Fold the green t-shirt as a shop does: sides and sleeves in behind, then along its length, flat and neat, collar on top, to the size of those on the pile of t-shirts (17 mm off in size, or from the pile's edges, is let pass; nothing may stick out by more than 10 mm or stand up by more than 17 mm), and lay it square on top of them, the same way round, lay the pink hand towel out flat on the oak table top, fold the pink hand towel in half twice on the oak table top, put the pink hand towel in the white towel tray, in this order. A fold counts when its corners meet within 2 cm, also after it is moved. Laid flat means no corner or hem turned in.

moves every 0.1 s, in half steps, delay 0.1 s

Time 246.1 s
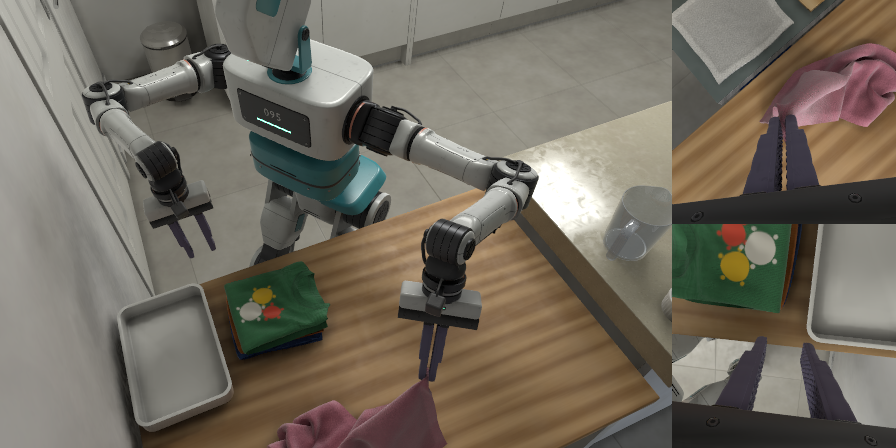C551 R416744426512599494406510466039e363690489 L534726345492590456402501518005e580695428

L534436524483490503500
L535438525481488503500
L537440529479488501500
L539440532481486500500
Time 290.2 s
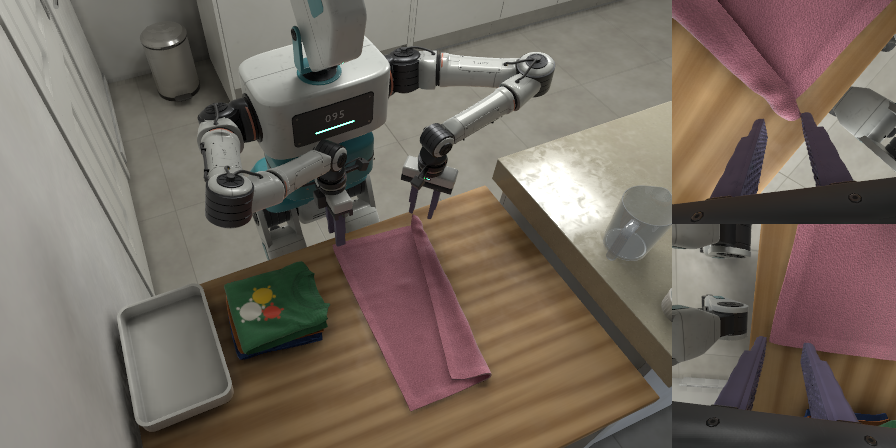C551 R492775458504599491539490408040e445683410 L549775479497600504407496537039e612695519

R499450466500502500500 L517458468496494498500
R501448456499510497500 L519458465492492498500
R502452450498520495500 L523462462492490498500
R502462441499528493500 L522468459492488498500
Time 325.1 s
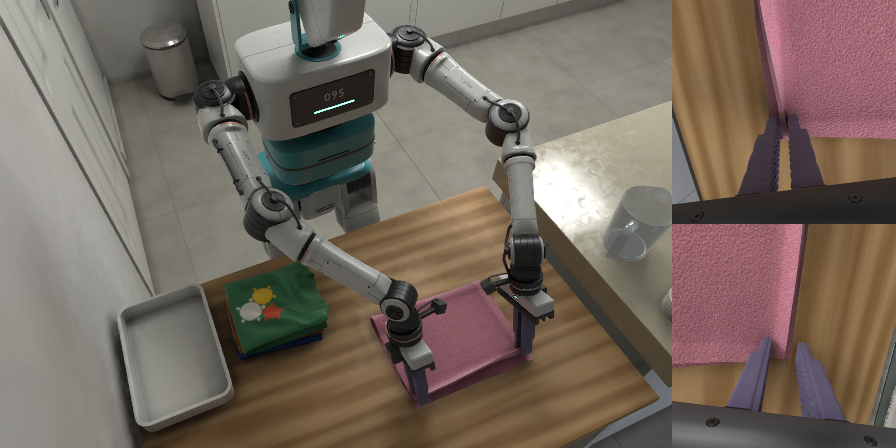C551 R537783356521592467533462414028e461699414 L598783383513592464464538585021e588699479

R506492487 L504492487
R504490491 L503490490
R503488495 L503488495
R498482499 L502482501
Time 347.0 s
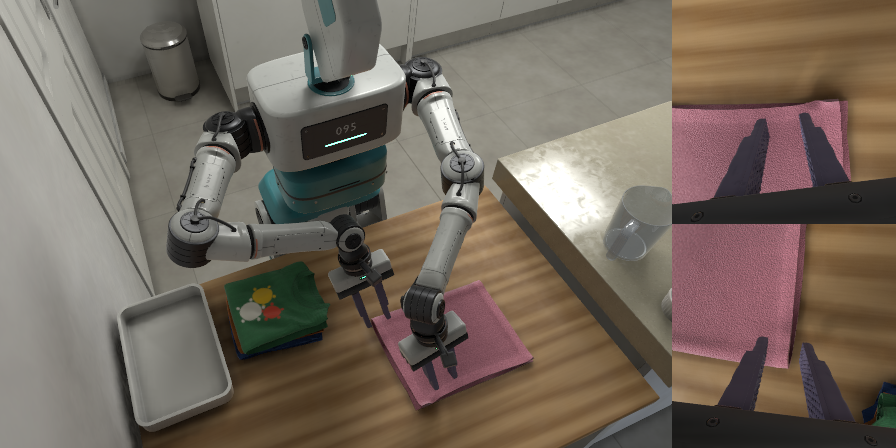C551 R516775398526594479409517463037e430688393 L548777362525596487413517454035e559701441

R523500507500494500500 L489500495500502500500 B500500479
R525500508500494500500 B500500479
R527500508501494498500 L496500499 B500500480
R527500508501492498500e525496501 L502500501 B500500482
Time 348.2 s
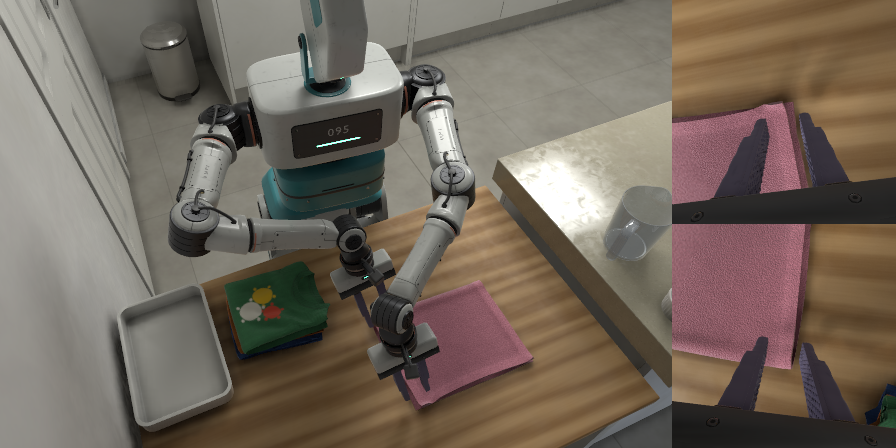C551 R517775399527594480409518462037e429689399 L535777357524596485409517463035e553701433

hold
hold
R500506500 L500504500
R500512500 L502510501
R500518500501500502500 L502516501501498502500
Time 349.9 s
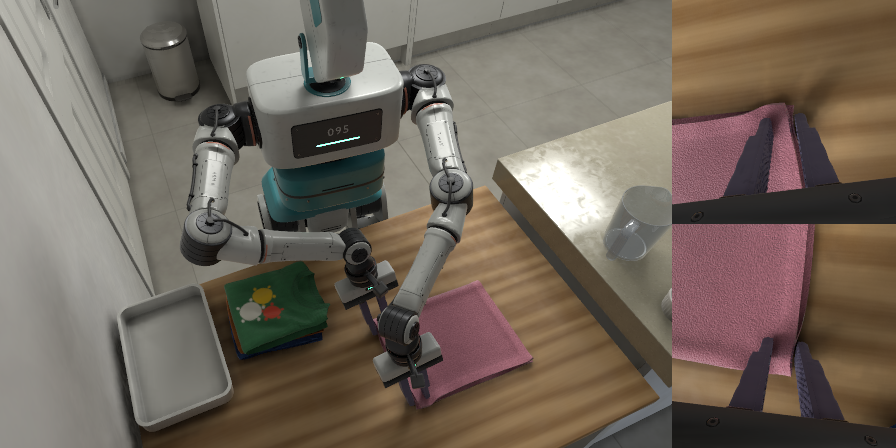C551 R518787399524595480409516463026e433696398 L536787357522597486409515462026e553706433

R506500502500500500495 L507502504500500500495
R506500502 L508502502
R506500502500498500495 L508502502502500501494
R506500502 L508502502
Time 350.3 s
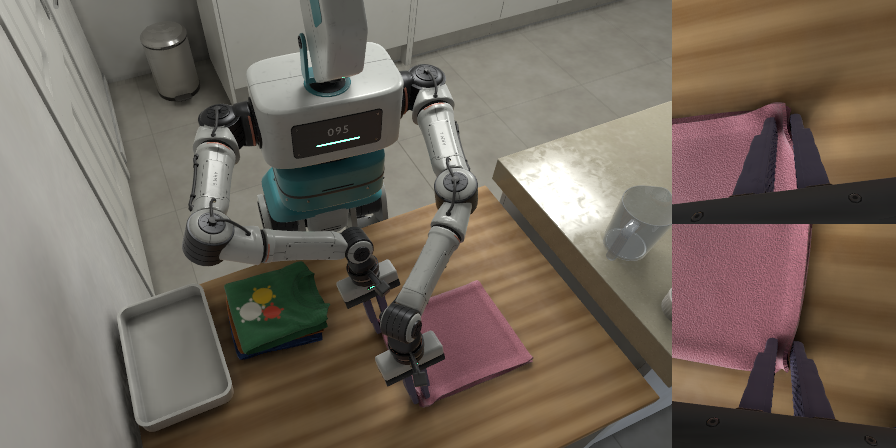C551 R520786399525595480409516462011e434696398 L538786358522597486409515462011e555706433

R505500504502500501497 L508502502500500500497
R507500504 L508500502
R507500504500500500500 L508500502
L508500502
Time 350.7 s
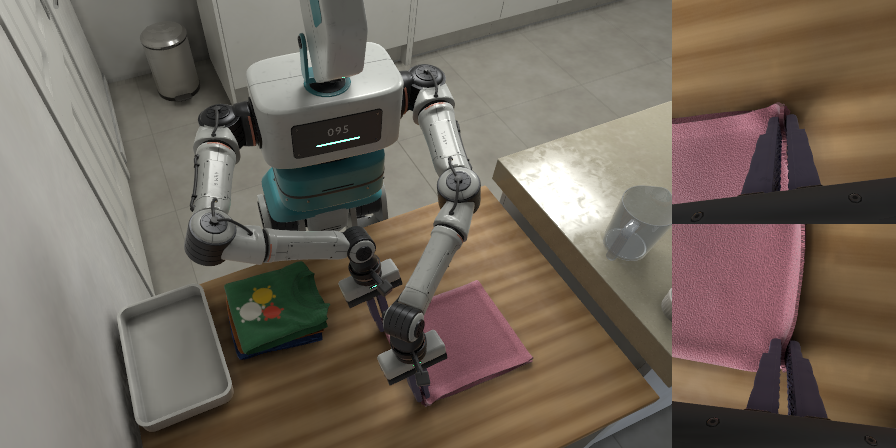C551 R521786400524595481409516462008e436696398 L539786358521597486409515462007e557706433

R502498501
hold
hold
hold
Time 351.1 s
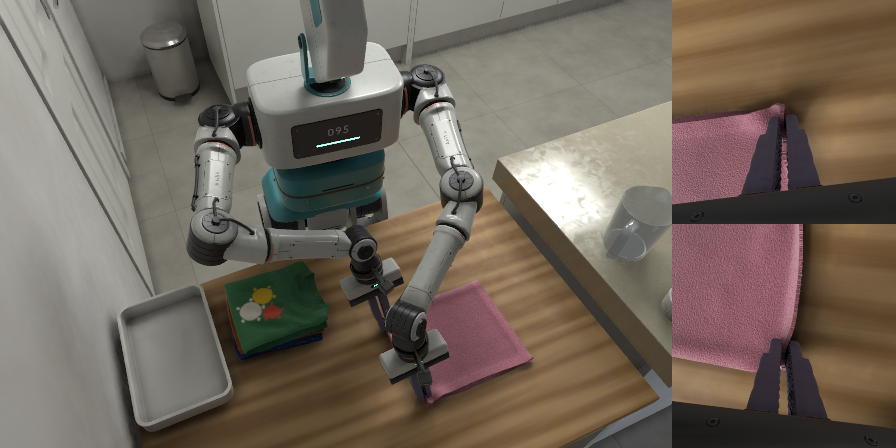C551 R521786400525595480409516462008e436696398 L539786358521597486409515462007e558705434

R502496501 L502498499
R502492501 L502492501
R502486501 L502484501
R502482501 L502480501
R504478501e506484502 L506478502
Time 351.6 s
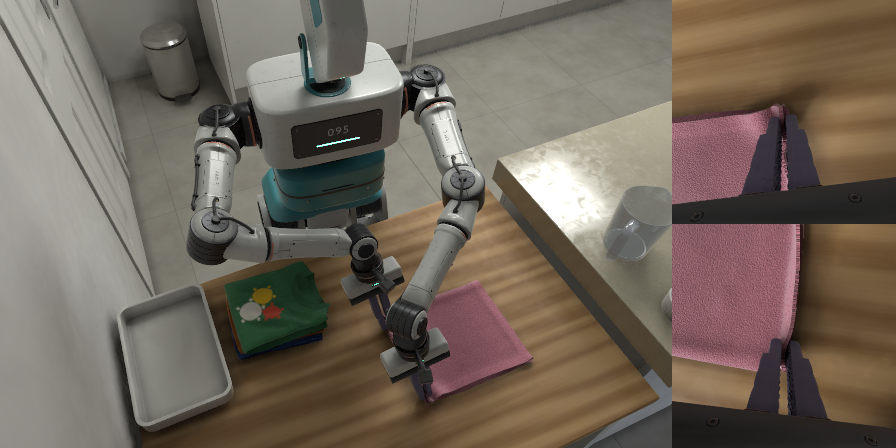C551 R522784400525595480409516462008e436695398 L540784359521597486409515462006e559704434

R507476504e506480502 L510478503500500500495
R509478505 L510478503
R509480505 L508480502
R508484502 L506484502
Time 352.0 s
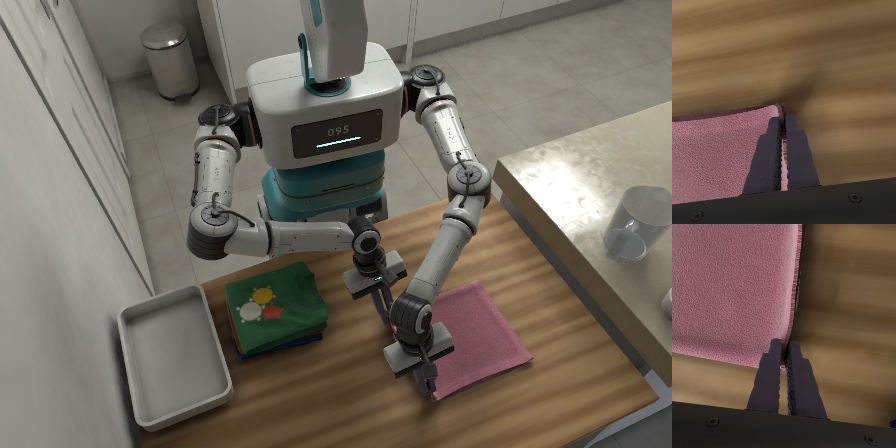C551 R523779401524595480409516462008e437691399 L541780359521597486409515462005e561702434

R504490501 L504490501
R502496501 L502494501
hold
hold
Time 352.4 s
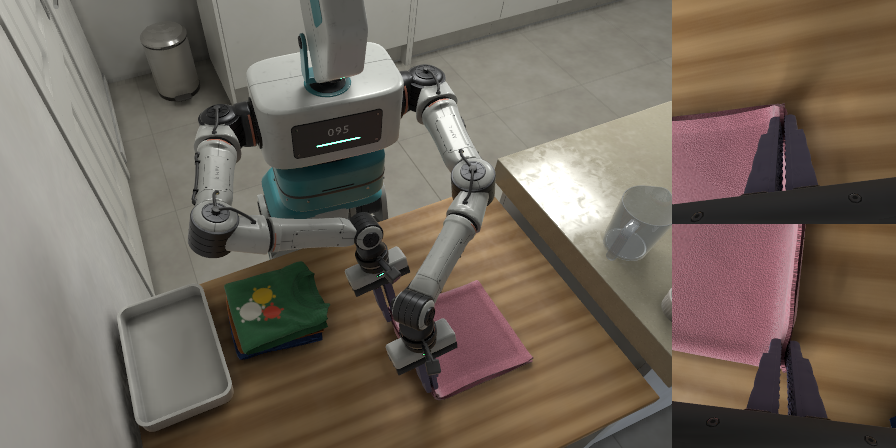C551 R524777401525595480409516462008e438690399 L542777359521597486409515462004e563700434

hold
R504494501 L505494504
R511486505501500498500 L511488505499498502500
R519478508 L519478508
R524474511502500499500 L524472511499500504500
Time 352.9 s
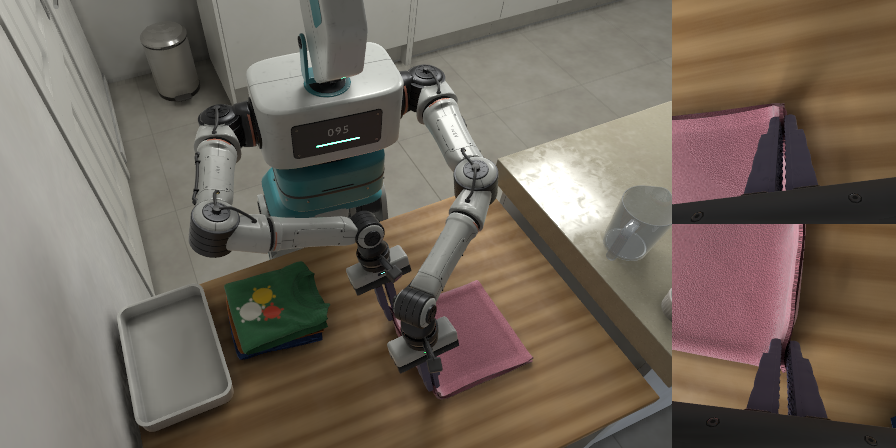C551 R525775402525595480409516462008e438690399 L543776360521597486409514462004e565699435

R530470513503500497500 L530470513499500504500
R535470515501500496500 L533470514499500504500
R536472513501500496500 L533470514499500504500
R535474515 L535472516498500506500
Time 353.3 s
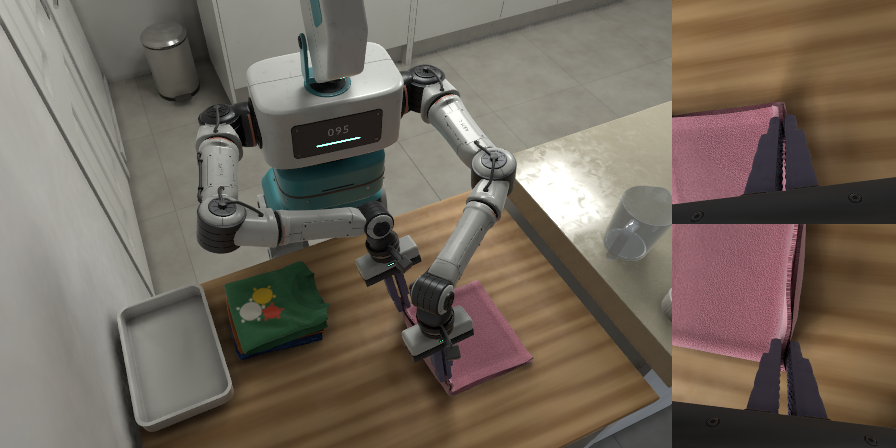C551 R532769404527595482409518462008e442688400 L550769363519597485408512461004e574695438

R537474515501500496500 L537474517
R541476518501500496500 L539478516499500504500
R541480518501500496500 L539482516499500504500
R539484516501500496500 L541484518499500504500
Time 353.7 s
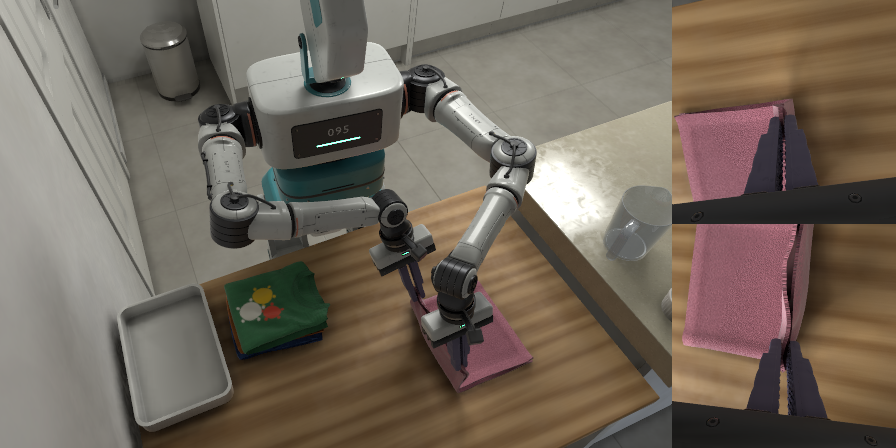C551 R540764408529594483410521463008e449686401 L557764366516597484408508461004e584692442

R539488516501500496500 L541488518499500504500
R541492516501500496500 L539494518498500506500
R541500516501500496500 L539500518498500506500
R541506516501500496500e532504512 L539506518498500506500
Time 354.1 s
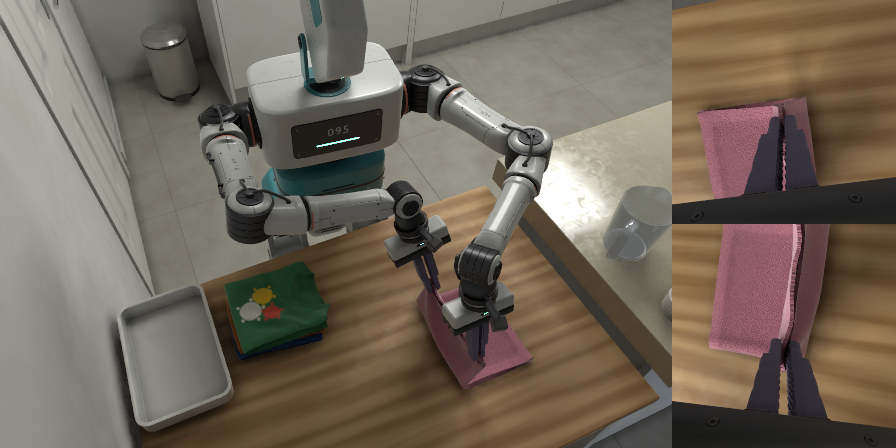C551 R548761411531594483410523463008e456686404 L566761370513598482408505461004e592691448

R541512518501500496500e535502515 L539512518
R539516518501500496500e533508514 L541516518499500504500
R539520516501500496500e533516514 L539522516498500506500
R539522516501500496500e530522513 L539524516498500506500
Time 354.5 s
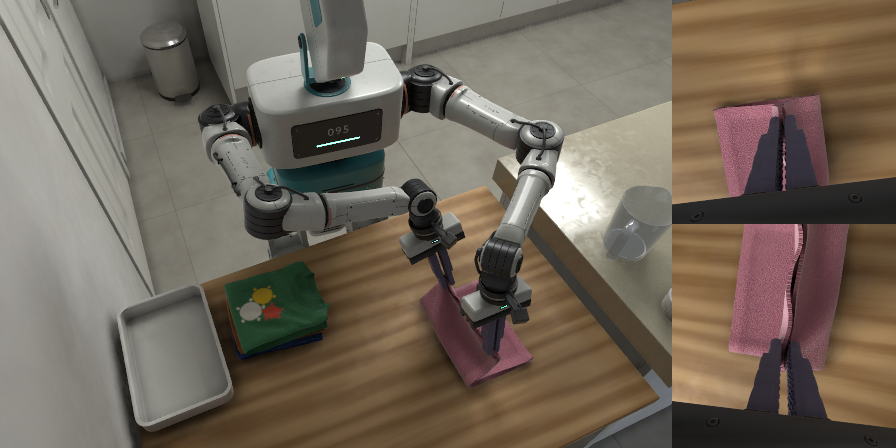C551 R558764415534593484411526463008e465688407 L576764374509598481408501462004e601693456

R537526515502500494500e530522513 L537526517498500506500
R535526515e531520515 L535526516
R535528515501500496500e532520518 L535528515497498503500
R535530515e528526517 L535530515496500505500e523512528
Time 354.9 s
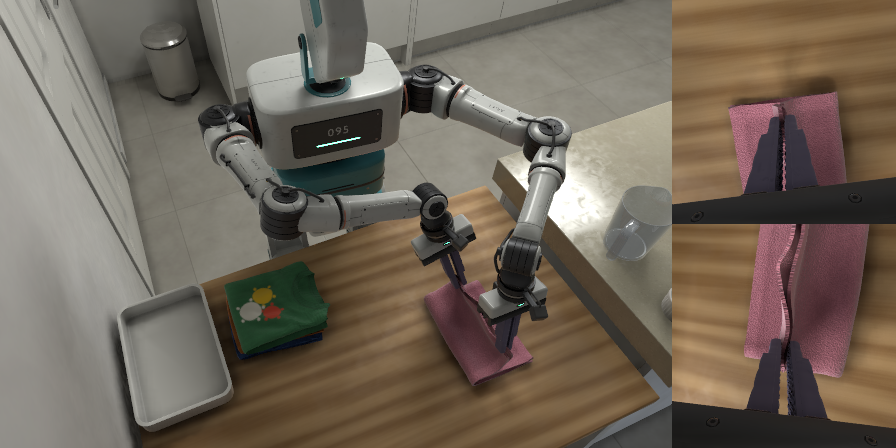C551 R565769418536592485411528463008e470692410 L583769377506598480408498461004e605696461

R531528513501500496500 L533530514498500506500
R528526510 L528526512
R522524509 L520522510499500502500
R515514506501500498500e510522507 L515514506e506502508
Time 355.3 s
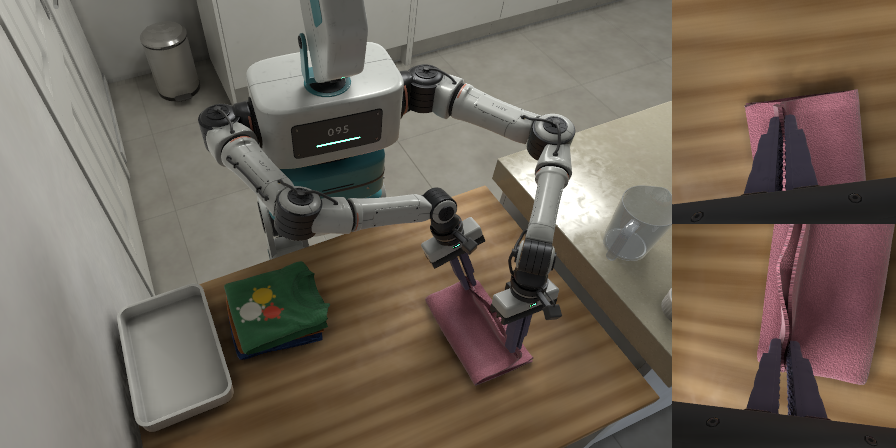C551 R572775421537592486412530464008e476697413 L590775380503598479408495461004e609699466

R507506504 L508508502e503502505
R502502501 Le501504502
hold
hold
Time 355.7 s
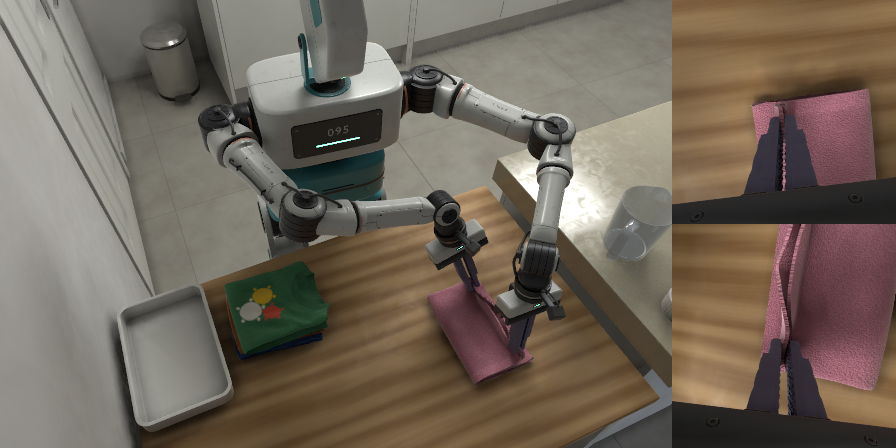C551 R574777422538591486412531464008e477700414 L592777381503598479408494461004e610699467

hold
R506506502499500496500 L506510502499500504500
R509512505500502492500 L512520501498500508500
R508514507501502488500 L512524501496500507500
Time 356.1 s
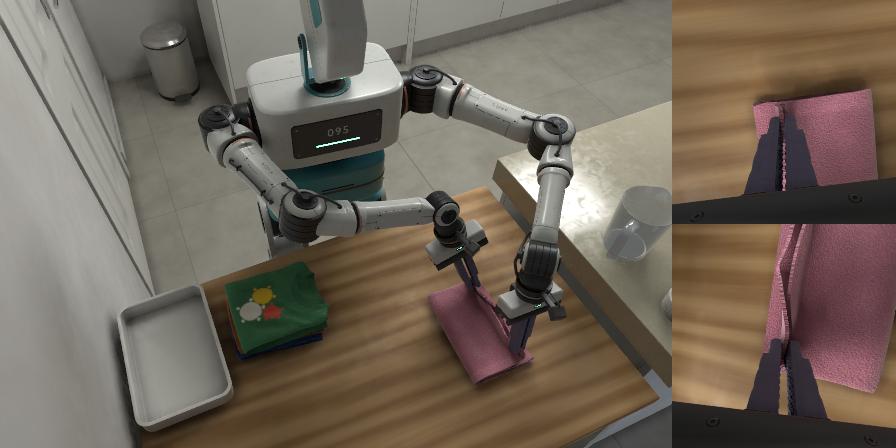C551 R575778422540591486413533464008e477700414 L593779381501598479408493461004e610700467

R507510506502502486508 L508520500497500503512
R507504506501500490500 L506510500
R510498507502500494522 L510504503499500502526
R514494508504500495500 L515502506
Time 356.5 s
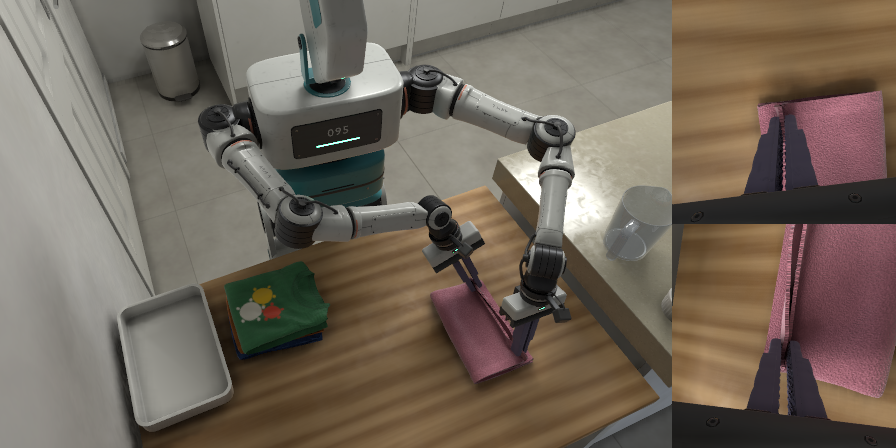C551 R577779423547587486415540465016e475703413 L595782382499597477408490462004e611702469

R515492505502500492509 L519502508500500500532
R513492504502500492500 L515500506
R513494506504500493500 L513500506
R515496506504500493500 L513500506
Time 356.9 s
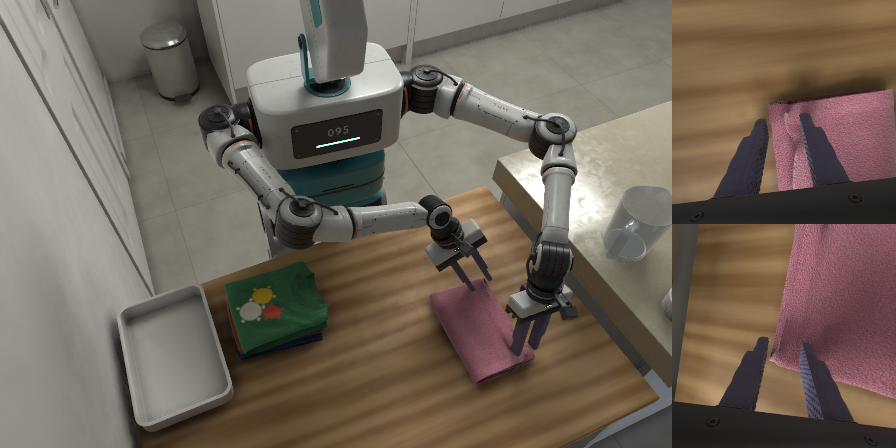C551 R580778425551585488417545466036e475703413 L598782383499597477408490462036e613702471

R515496506503500490500 L517500507
R517496507503500490500 L519500508
R517496507505500491500 L519500508
R517496507504500493500 L517498507
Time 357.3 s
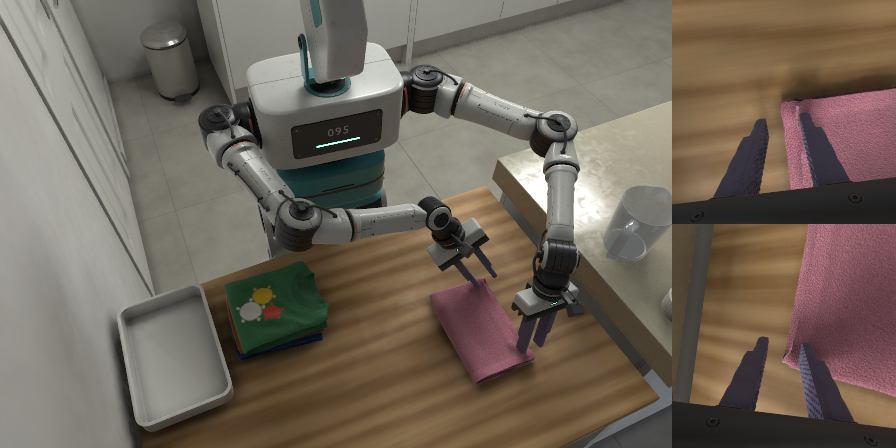C551 R584777426557582490421551467036e475705413 L602782385499597477408490462036e614702473

R513492504502500494500 L515494506
R511486505502500494500 L511486505
R507480504502500494500 L507478504
R501478498501500498500 L500476500
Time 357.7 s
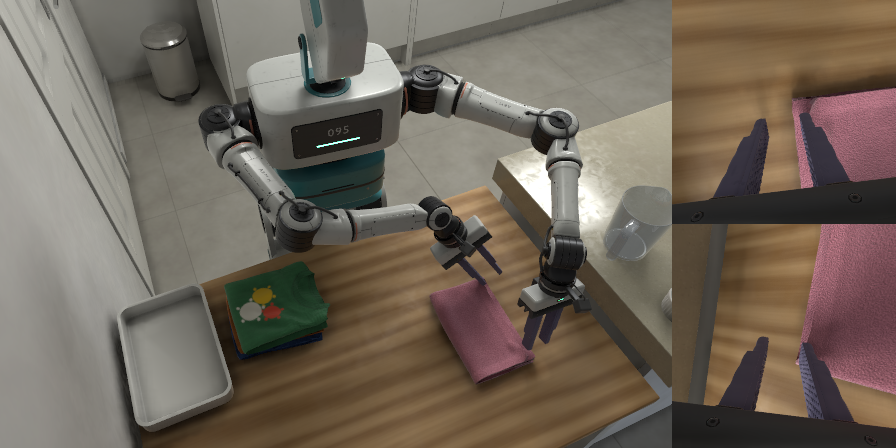C551 R586775428560579492423555468036e475706413 L605780386499597477408490462036e615702475

R493480496499500502504 L493478496501500498503
R485478494498500506500 L483472493501500496500
R478472491496500507506 L476464489503500497505
R467472486496500513500 L469460487504500495500
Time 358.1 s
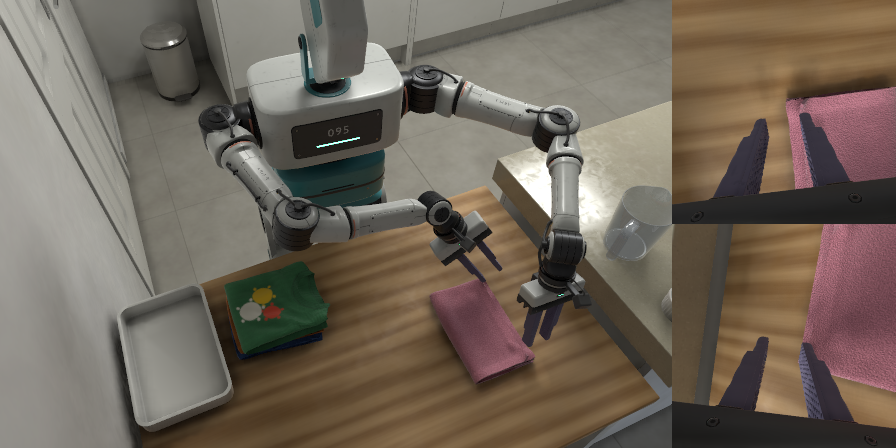C551 R584770426559580491422554468036e474703412 L603774385500597477408492462037e614700474

R459474482495498517500 L465462484506498493500
R456478481496498522500 L461470484506500493503
R455484483496498522503 L461476484506500493504
R463490485497498518500 L469484487506500495500
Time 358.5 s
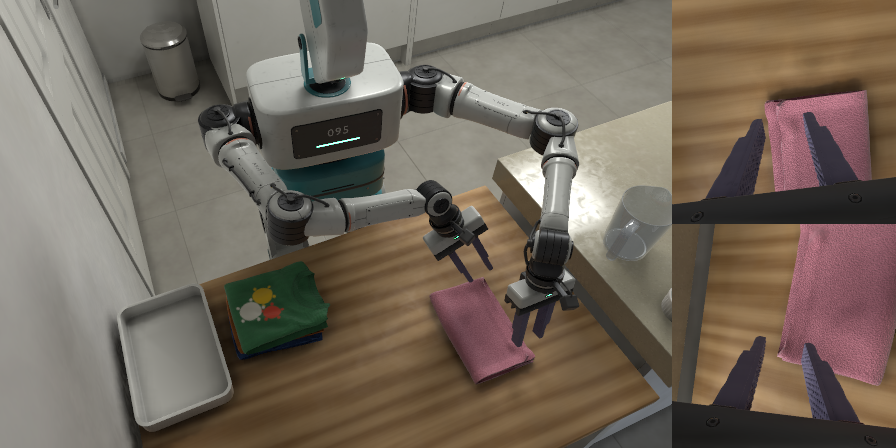C551 R574764422546588489415540465045e471695410 L594766381506598482408498461045e609695466

R472494490497500512500 L478488489505500497500
R485496494498500506500 L489494495
hold
hold
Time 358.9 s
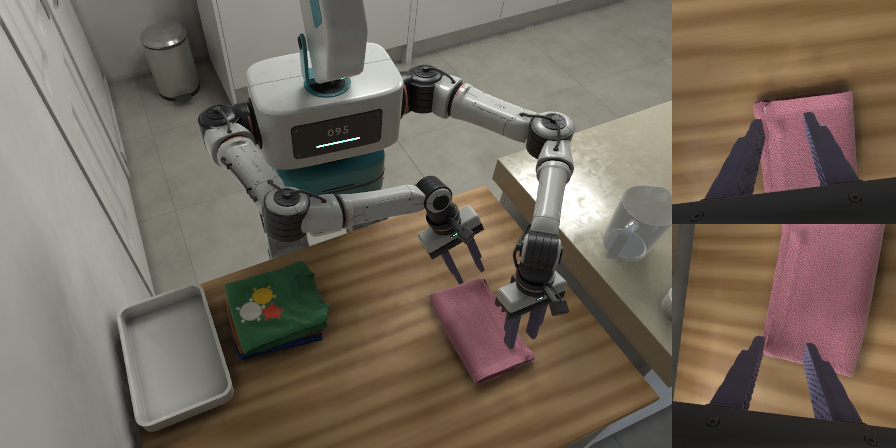C551 R570763421542590488413535464045e470693410 L591764380507599484408500461045e607694463

hold
L504508501501500504497
L508514500500500508492
L516522503500500513500
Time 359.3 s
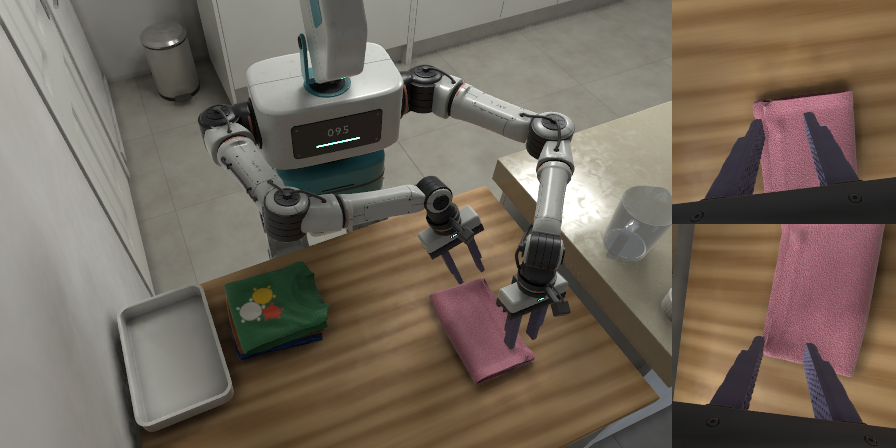C551 R570763421541590488413535464045e470693410 L591765380505599485408498461045e607695463

L520526504502502515487
L522530502503502518500
L521530500503500518500
L516526501502500513500
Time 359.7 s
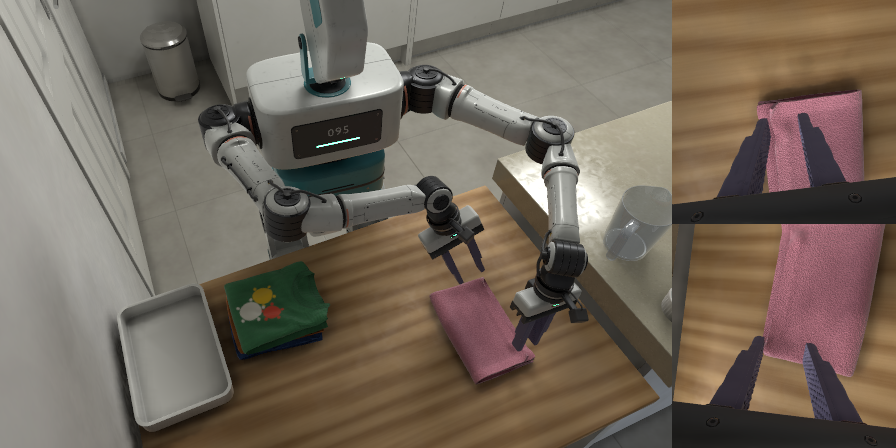C551 R570763421541590488413535464045e470693410 L596771380493599486408488462032e608699464

L510516501502500509500
L504506501
L502502501499500502497
hold
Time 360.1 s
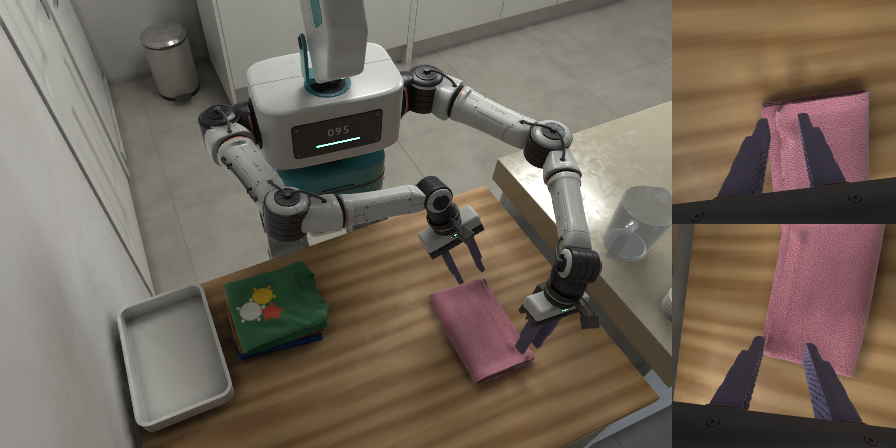C551 R570763421541590488413535464045e470693410 L597774381487598487409483462032e608701464

hold
hold
hold
hold
L498504499
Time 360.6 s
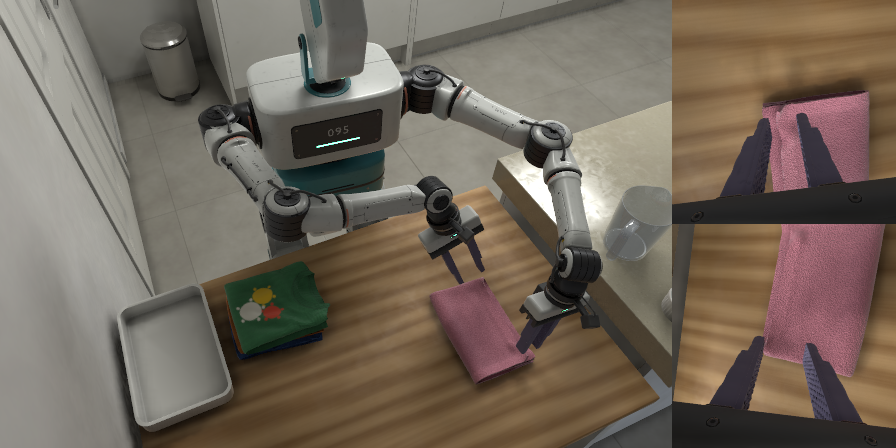C551 R570763421541590488413535464045e470693410 L598774381487598487409483462029e608702464

L498510499
L498516499502500499500
L498520499502502499497
L496522499502502499500
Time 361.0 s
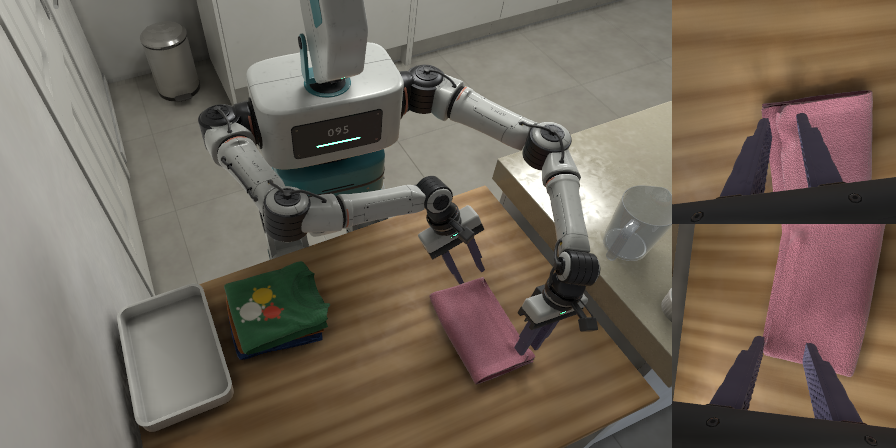C551 R570763421541590488413535464045e470693410 L597777380487598488409484462029e607703463

L496522499
L496522499
L498522499
L500516500
